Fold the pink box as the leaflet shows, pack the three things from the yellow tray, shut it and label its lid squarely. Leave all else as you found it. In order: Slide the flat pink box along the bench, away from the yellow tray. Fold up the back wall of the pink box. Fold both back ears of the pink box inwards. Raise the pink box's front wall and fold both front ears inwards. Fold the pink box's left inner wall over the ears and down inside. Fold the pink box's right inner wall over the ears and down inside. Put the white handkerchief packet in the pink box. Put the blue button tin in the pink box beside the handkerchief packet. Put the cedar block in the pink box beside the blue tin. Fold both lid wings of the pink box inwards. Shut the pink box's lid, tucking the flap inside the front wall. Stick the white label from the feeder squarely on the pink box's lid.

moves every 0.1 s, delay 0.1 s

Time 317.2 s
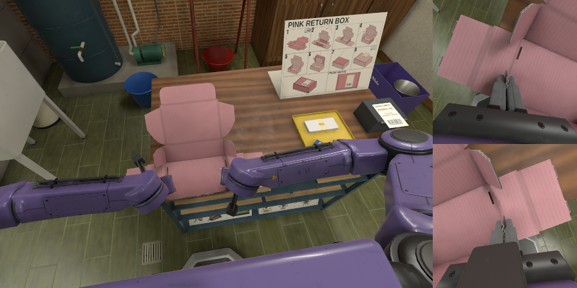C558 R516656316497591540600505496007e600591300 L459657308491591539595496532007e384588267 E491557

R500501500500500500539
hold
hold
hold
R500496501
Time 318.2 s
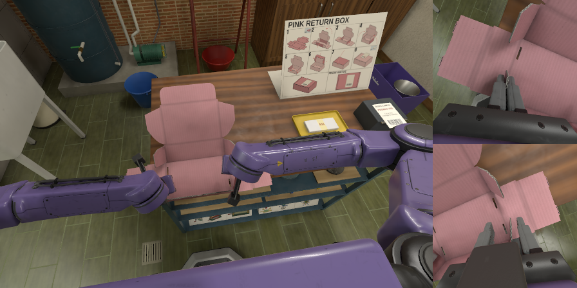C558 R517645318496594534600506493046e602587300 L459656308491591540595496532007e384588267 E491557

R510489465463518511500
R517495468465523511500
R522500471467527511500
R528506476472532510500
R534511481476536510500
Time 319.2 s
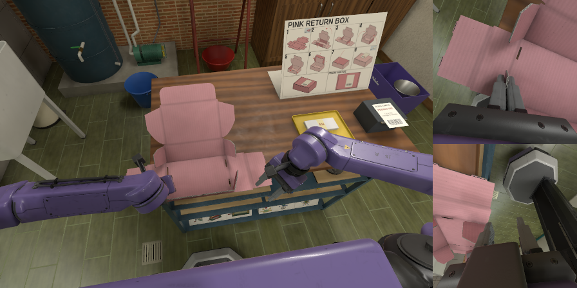C558 R539649301464592484558509419046e629580268 L459656308491591540595496532007e384588267 E491557

R554546521528520509500
R545542522535508511500
R535535520537498511500
R521524514532492509500
R511516508524490507500e499502505 Le500500500
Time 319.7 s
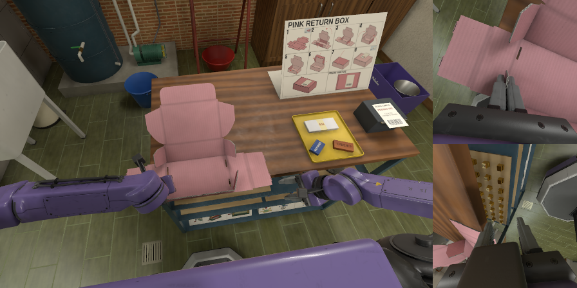C558 R562669310451581531532551420046e634566253 L459656308491591540595496532007e384588267 E491557

R504510505518490506500e498503510 Le500500501
R502508504515490506500e499505510 L499500500
R501507505516489506500e499510506
R499508505520483508500
R497509504525477510500
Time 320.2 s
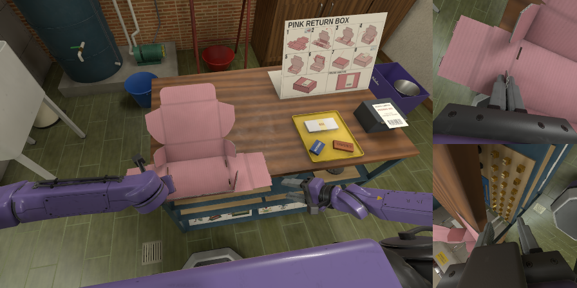C558 R564673313438566543537573442046e634568255 L459657308491591540595495532007e384588266 E491557

R494508502527471511500
R488506499525471510500
R475504500516479507500
R464502502508489504500
R464500503
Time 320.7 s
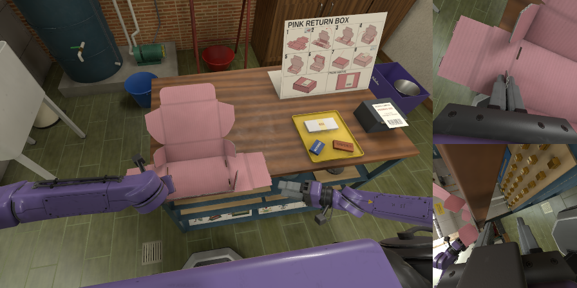C558 R558676313416543534539590483046e632581258 L459656308491591540595496532007e384588266 E491557

R472499503
hold
R494500501
hold
hold
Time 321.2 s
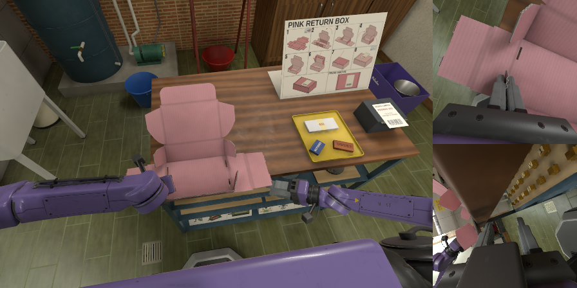C558 R550676314416542534539591484046e631586259 L459656308491591540595496532007e384588266 E491557

hold
R498479499
R496459499500499500500
R489443498500494500500
R480442497500488500500
R468448496500479501500
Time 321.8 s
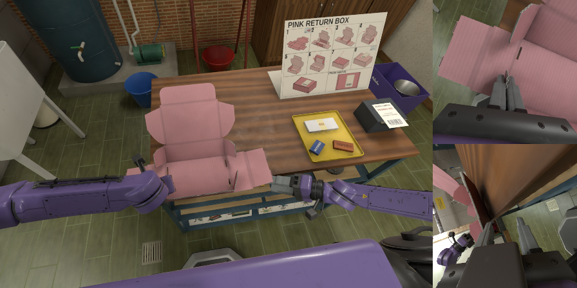C558 R548663314415542531540591485046e633578258 L459656308491591540595495532007e384588267 E491557

R459458494500472501500
R450470493500467503500e492531517
R445480492500467505500e485548524
R441490491500475506500
R442497491500485504500
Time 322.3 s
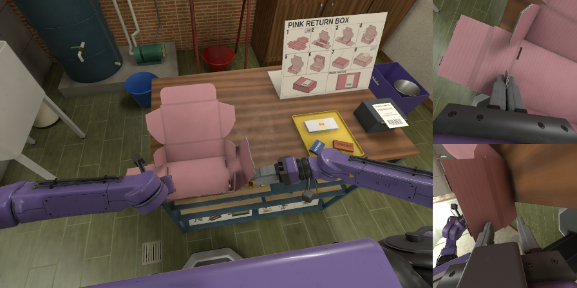C558 R529648311408538495538592502046e631581262 L459657308491591540595496532007e384588266 E491557

R457500493500494502500
hold
hold
R499500499
hold
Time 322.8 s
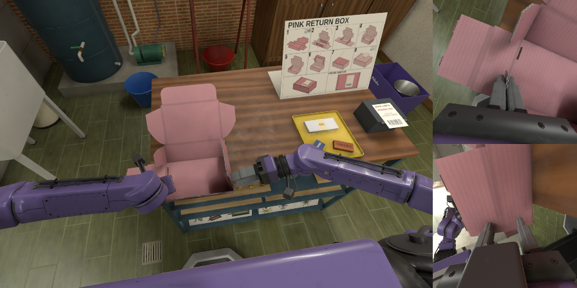C558 R516648310408536487535593505046e626593268 L459657308491591539595495532007e384588266 E491557

R503500500500500500540
R523495503500500500540
R546488507500500500528
R559472509
R557459509502498499500
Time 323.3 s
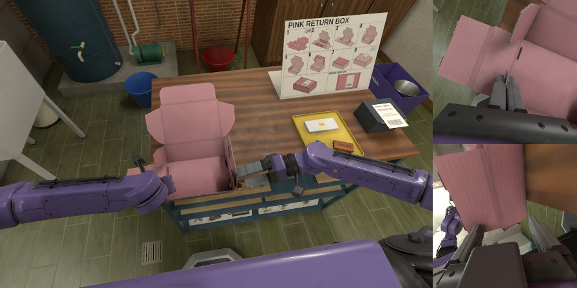C558 R525646311408536487535593505090e628589266 L459657308491591540595495532007e384588266 E491557

R542456510511491495500
R527463513521482490500
R510473518529475486500
R499479523532472484500
R487484527533472483500
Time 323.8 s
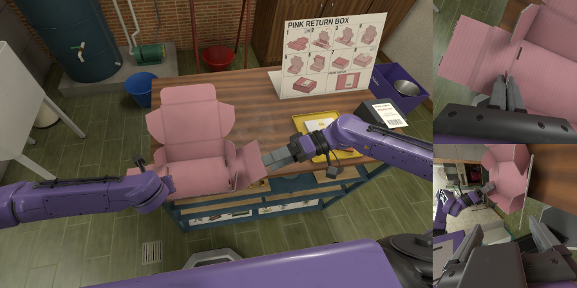C558 R539631316416550480542584534090e632575262 L459657308491591540595495532007e384588267 E491557

R478488530532472482500
R469493531531472481500
R464498532530472479500
R461504531529471478500
R461509529528470477500
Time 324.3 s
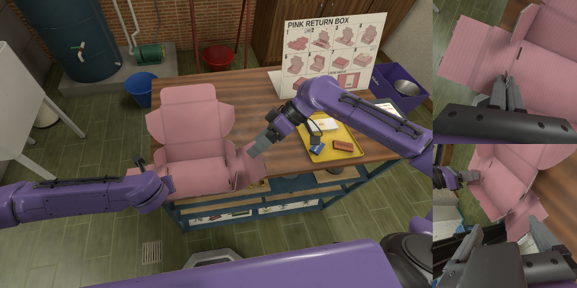C558 R528627328443579479535547581090e622586279 L459657308491591540595496532007e384588267 E491557

R464516524526469477500
R470521519524469476500
R479527512521468475500
R488529506519469476500e461505524
R495523502513477482500
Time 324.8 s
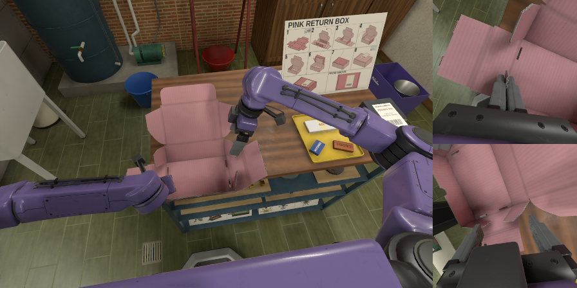C558 R516634337476597491506511599090e602589300 L459657308491591540595496532007e384588266 E491557

hold
hold
R501501499
hold
hold
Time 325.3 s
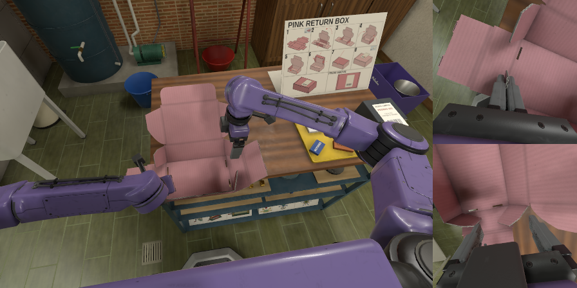C558 R515639338493600499487500599090e595590304 L459656308491591540595496532007e384588266 E491557

hold
R500512496 L501503502493501499500
R500523493500499500500 L501506504486502498500
R501526486 L501508506480502497500
R502519481e507511492 L501508505480501497500
R502509476e509507492 L500506503486500498500
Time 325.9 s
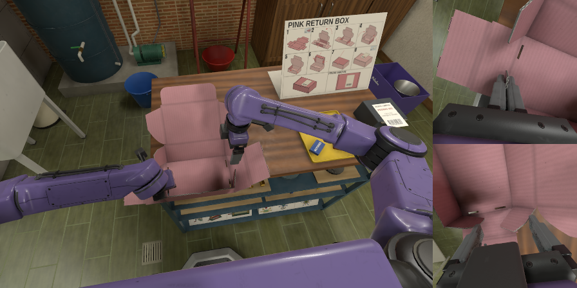C558 R515646335493600499486500599090e596593303 L459658309493597525595499531007e385588268 E491557

R502504474e509504493
R501505471e508502494
R501506473e507503494 L500500500501500500500
R501506481 L500497500507500501500
R500505490 L500495499514500502500
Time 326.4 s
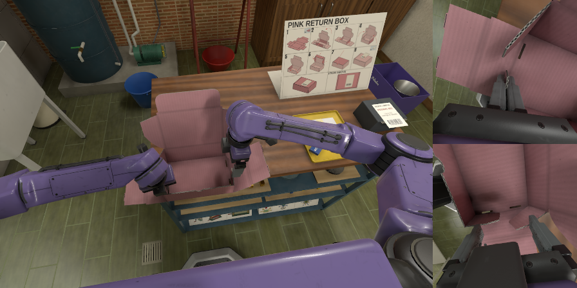C558 R516646326493600501486498599090e599594300 L459659309495598517595500531007e386588269 E491557

R497505496 L500495498513500502500
R494506498 L501497498508500501500
R490507498
R487507499 L500500501
R486507499
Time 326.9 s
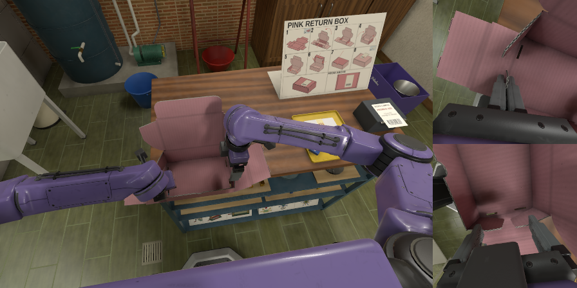C558 R514647323493600501486498599088e599595300 L459658309493595531595498531007e385588268 E491557

R487508499
R491508500
hold
hold
hold
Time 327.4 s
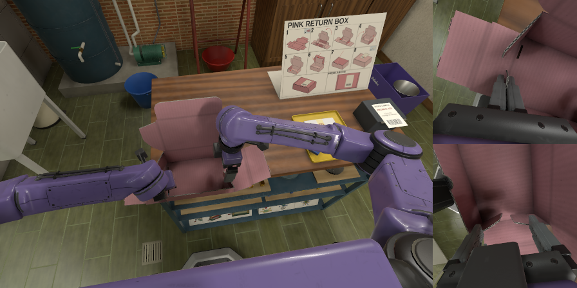C558 R510647322493600500486499599089e595595302 L459658309493595530595497531007e385588268 E491557

L500500501500500500519
hold
hold
hold
L499497503
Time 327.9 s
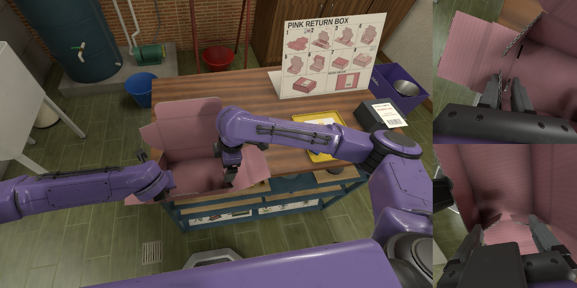C558 R510647322493600500486499599089e595595303 L459658309493595530595497531026e385588269 E491557

L496479511e497493499
L493461519500503500500
L490460523504514498500
L488473520510527497500
L485488516516536496500
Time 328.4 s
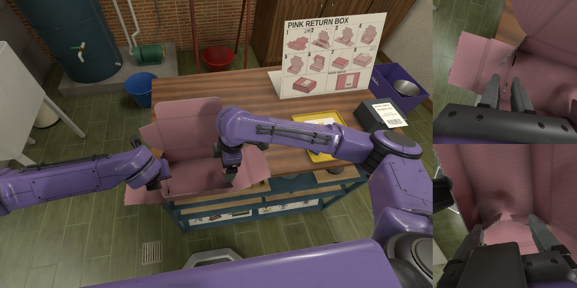C558 R510647322493600500486499599089e595595302 L458648313494595532596497527026e383584267 E491557

L483495513520539495500
L481498511524538495500
L480500509526537496500
L479502507529535496500
L478503506531534497500
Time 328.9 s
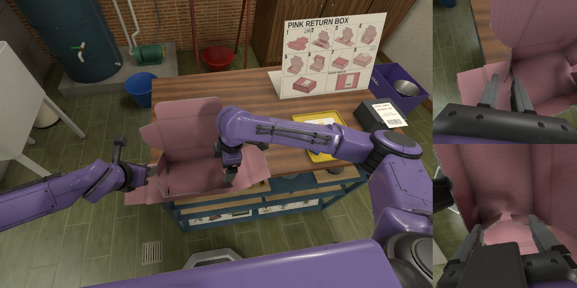C558 R510647322493600500486499599089e595595303 L451644319522582553596491473026e371579244 E491557

L476504505533532497500
L475505503533530497500
L478506500529525498500
L482506499523520498500
L486505499519515499500
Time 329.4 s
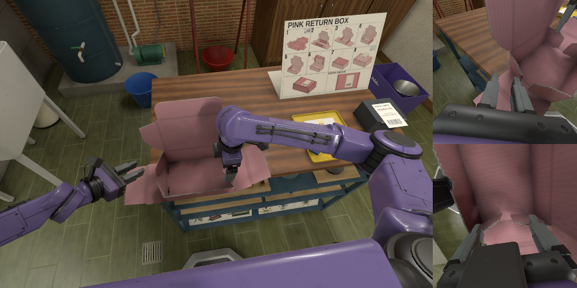C558 R510647322493600500486499599089e595595303 L440646320555550567572513432026e368575226 E491557

L487505500518513499500
L485505500523516499500e502509500
L480507499529520500500
L477510496534524501500
L475512494537525501500
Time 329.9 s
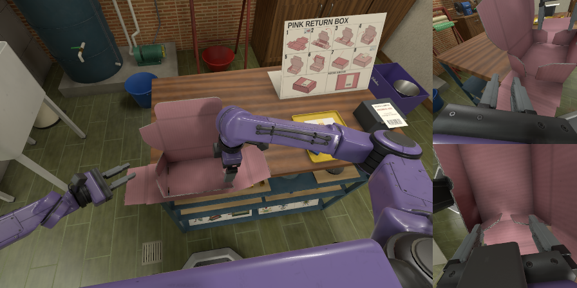C558 R510648322493600500486499599089e595595302 L433648319571528565554537424026e368578225 E491557

L476513493538525502500
L477514491538524503500
L479515491539523504500
L481516490539522505500
L485518491540521507500e519536528
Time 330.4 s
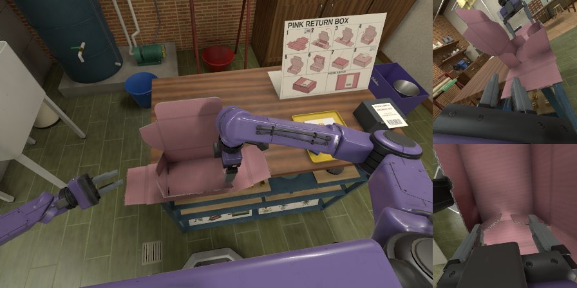C558 R510648322493600500486499599089e595595302 L423653315590500543527577442026e371590234 E491557

L489519491540520509500e520533526
L498522491540517512500
L509523492539514514500
L531518498529509512500
L552510505516505507500
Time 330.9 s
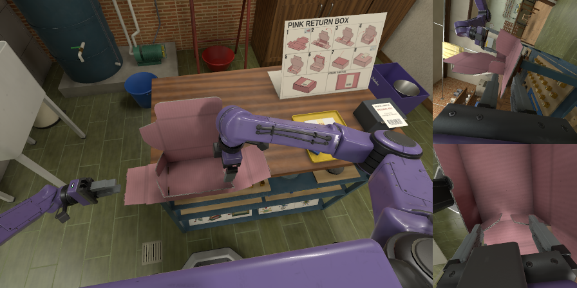C558 R510647322493600500486499599089e595595302 L421662311598497517504600491026e379602244 E491557

L555503508
L542501507
L522501505
hold
hold
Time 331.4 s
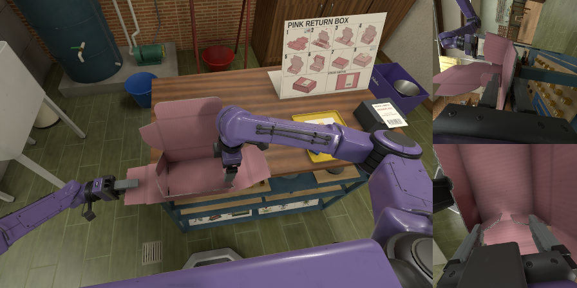C558 R510647322493600500486499599089e595595303 L438663313599500514500600500026e380604246 E491557

L500500502500500500500
hold
L500500501500500500474
hold
L500501501
hold
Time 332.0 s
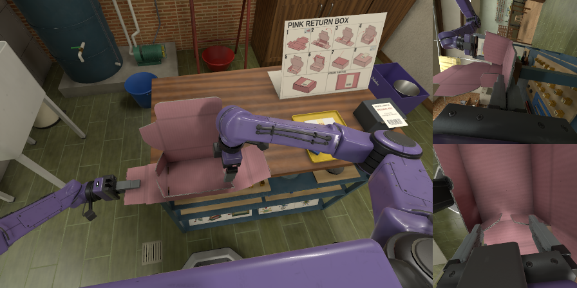C558 R510647322493600500486499599089e595595302 L438663313599500514500600500007e380603246 E491557

L500500502500500501500
L500495502498500509500
L501489503497500521500e480468486
L502484503495501531500e475456481
L504481502495501536500
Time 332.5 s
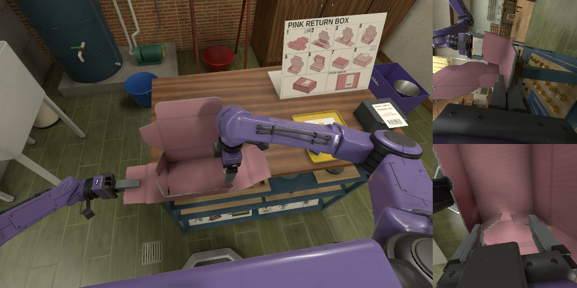C558 R510647322493600500486499599089e595595302 L439661313598513514487599498007e378599245 E491557

L505480502494501537500
L507480502494501537500
L510481502494501537500
L512482503495501537500
L515483503494501537500
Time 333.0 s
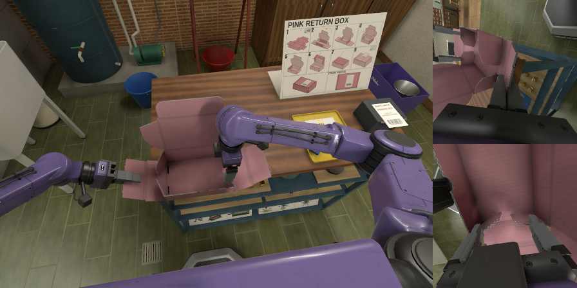C558 R510647322493600500486499599089e595595303 L441653313577563511438578491007e370582238 E491557

L517483504494501536500e505488528
L521483505494501536500e510491541
L524485505494501536500e517494553
R502507501 L523487505494501538500
L523489505494501538500
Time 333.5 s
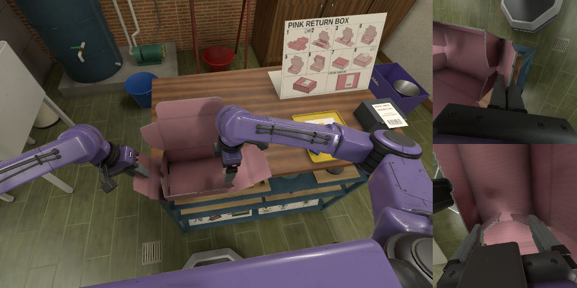C558 R510647322493600500486499599089e595595303 L448646314535594505407535486007e372576250 E491557

R502507501 L523491505494500539500
L522494505495500537500
L513497504497501521500
Re499503499 L500500502500501499500e497504497
L488503500503501480500e465519459
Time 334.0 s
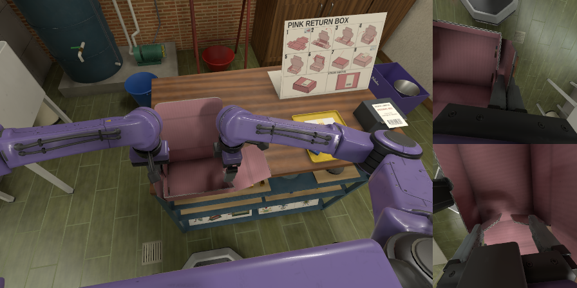C558 R510647322493600500486499599089e595595302 L456642315490600498402490485007e390567277 E491557

L481505499504500470500e455523441
L481507498504500468500e461521438
R500507501 L483508499504500468500
L485509499504500469500
L485510499504500469500
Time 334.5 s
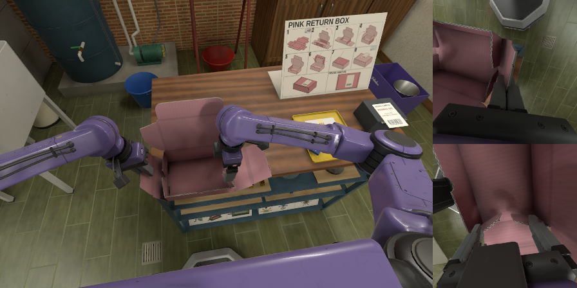C558 R510647322493600500486499599089e595595302 L450644314531595504406531487007e375575257 E491557

L485511499504500468500
L485512499504500468500
L486513499504500468500
L487514500504500469500
L490511500503499476500
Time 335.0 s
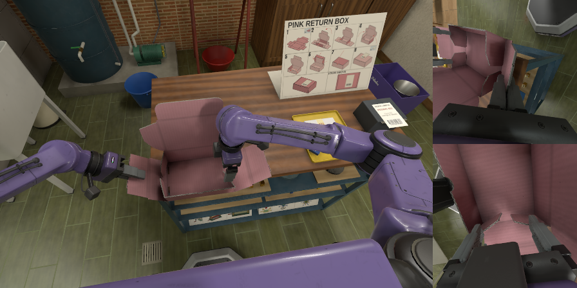C558 R510647322493600500486499599089e595595302 L444649314569571509429570490007e370578240 E491557

L494507501
hold
hold
hold
R501506501499500500471 L500500502500500500510
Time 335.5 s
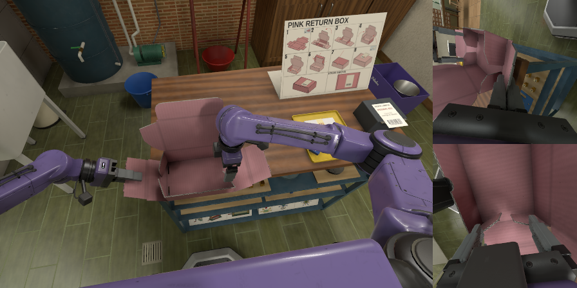C558 R510647322493600500486499599089e595595302 L442651313580559511442581492007e370581238 E491557

hold
hold
hold
L494496499
L479485497
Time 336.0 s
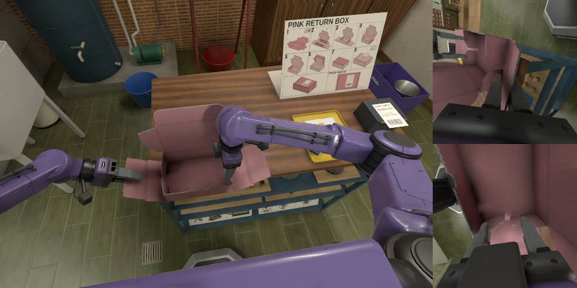C558 R510648322493600499486500599060e595595302 L442651313580559511442581492017e370581238 E491557

R500504501 L463479495
R500504503 L453483494501500499500
R501505504 L454501493501500496500
L461525495501500492500
R501506504 L472546497501500488500e505522513
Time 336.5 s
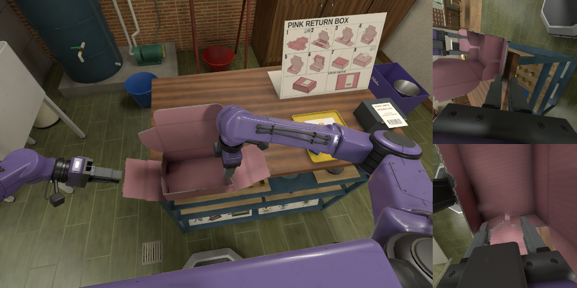C558 R510648323493600499486500599060e595595303 L426646311581557512443582492017e368577232 E491557

L484558499501500486500
L498556501502500487500
L517541503
L529516505
L529484506
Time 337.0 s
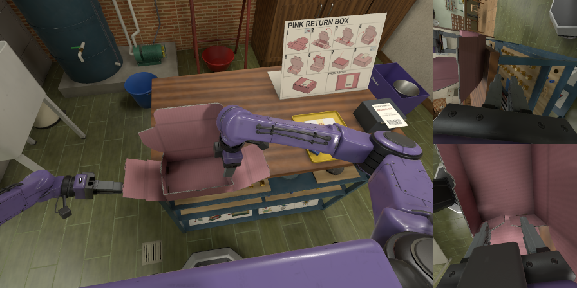C558 R510648323493600499486500599059e595595302 L424666311590542513458591494017e372588240 E491557

L524462505
L524452505
L530454505499500499500
L536461507500500498500
L535471507500500497500
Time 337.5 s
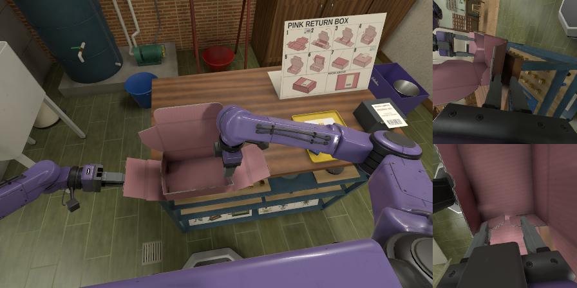C558 R510648323493600500486499599060e595595302 L436651313590543513458590494017e370583237 E491557

L524483505
hold
hold
hold
hold
hold
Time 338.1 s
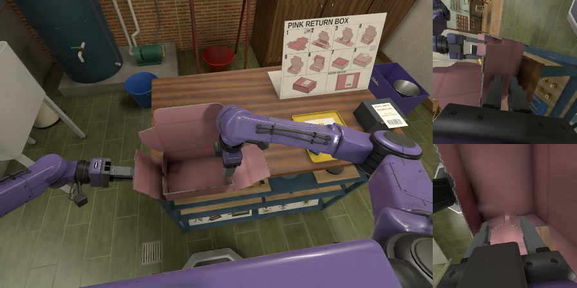C558 R510648323493600500486499599059e595595302 L443645314590541513460591494017e370582238 E491557

hold
L500501502
hold
hold
L501501502500500500529
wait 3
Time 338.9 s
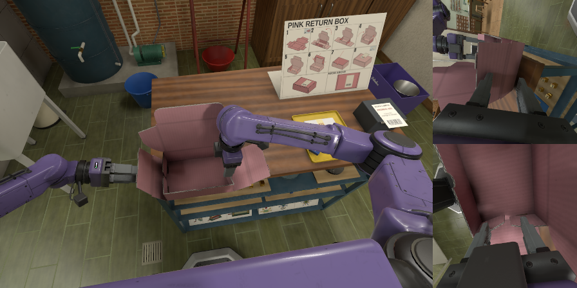C558 R510648323493600500486499599059e595595302 L443645314590540513460591495045e370582238 E491557

L506502503500500499500e501506501
L522504506500500496500
L538505509500500495500
L547503510500500497500
L545500509499500505500
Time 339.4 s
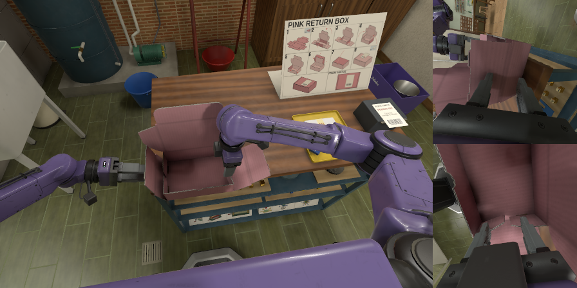C558 R510648323493600500486499599059e595595302 L449646315592537513463593495046e371584240 E491557

L534500506497500517500
L523500504496500527500
L514502503495500533500e503474524
L510504503495500536500e507474530
L508506503494500538500
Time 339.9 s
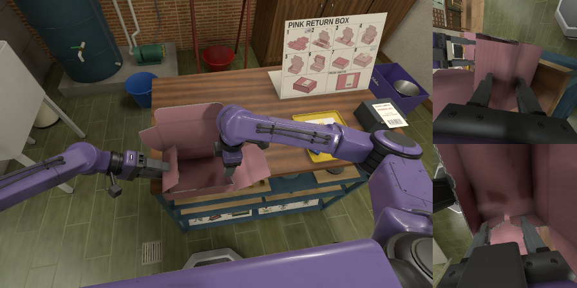C558 R510648323493600500486499599059e596595302 L463646317578562511439579491045e373581249 E491557

L506508503494500539500
L505510503494500539500
L504514503495500538500e536474556
L502518503495500538500e544478557
L498523502495500537500
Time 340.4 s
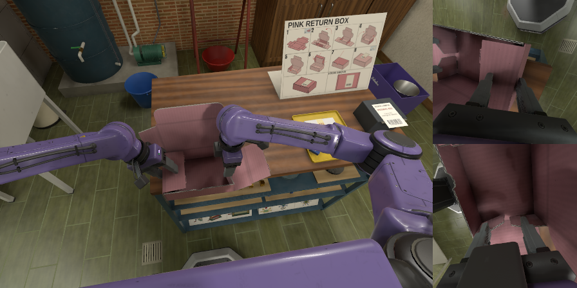C558 R510648323493600500486499599059e595595303 L465649317534594505407535486046e381569267 E491557

L489527501494500537500
L484525500495500532500
L485517500497500522500
hold
hold
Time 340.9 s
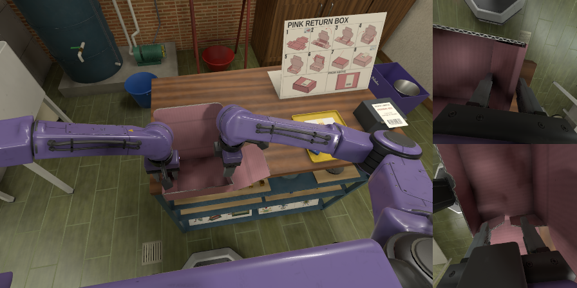C558 R510648323493600500486499599059e595595302 L460658317491600499401491486046e399562285 E491557

hold
hold
R500505501 L500501501500500500460
R500504501 L500501501500500500460
R500503501 L500501500500500500463
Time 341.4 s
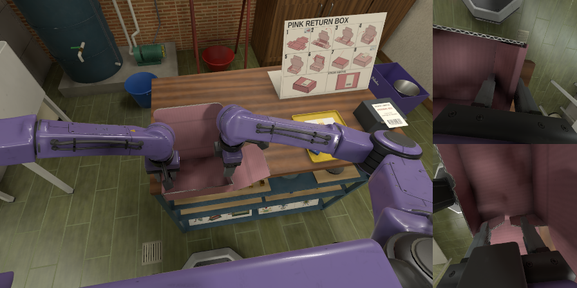C558 R510648323493600500486499599059e595595302 L461658317490600499402490486030e400562286 E491557

L499502500
hold
hold
hold
hold
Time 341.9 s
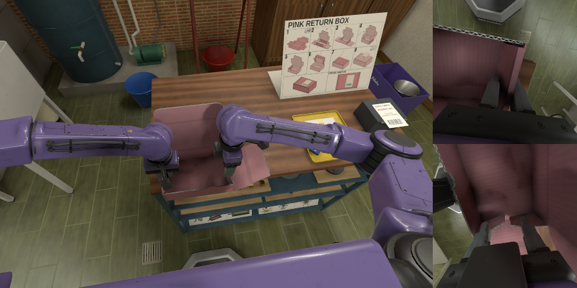C558 R510648323493600499486500599060e595595302 L461658317493600499401493485024e399562285 E491557

hold
L501501501
L501499501499500504500e506500504
hold
hold
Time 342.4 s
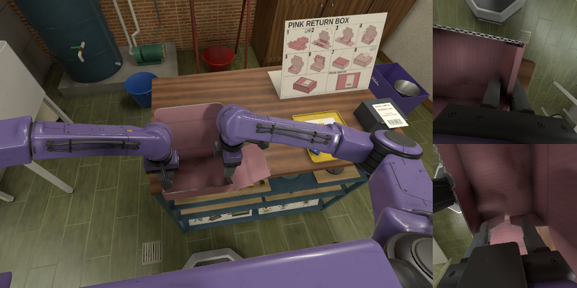C558 R510648323493600500486500599060e595595302 L461658317493600499401493486021e399562285 E491557

hold
L501502500
hold
L501502500
L501501500
